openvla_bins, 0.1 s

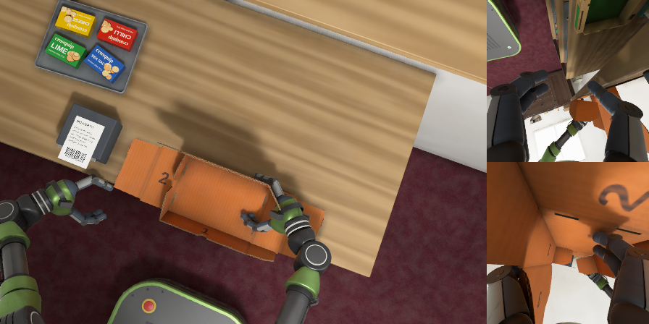R 26 94 1496, -65 -28 70, -24 96 15, 85, tips 0 -57 145, 12 44 144, -12 47 147. L -361 101 1547, 75 12 65, 35 -91 -24, 60, tips 0 39 145, 12 -38 147, -12 -38 146. Base. Camera 2309, 0 -15 -99

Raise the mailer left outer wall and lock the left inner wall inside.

128 128 128 128 128 128 139 128 128 128 128 128 128 128 128 128 134 129 124 128 128 128 122 128 128 128 128 128 128 128 128 128 128 128 128
